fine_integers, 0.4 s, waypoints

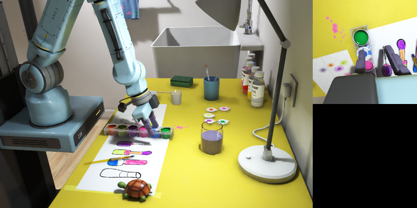R 462 -58 47, 35 -2 -93, -4 -100 0, 43. Camera 650 -877 510, -19 89 -42, 98 18 -6
46185,-5776,4703,30810,-567,5649,4318

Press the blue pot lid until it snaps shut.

46177,-5766,3412,30827,-589,5567,4318
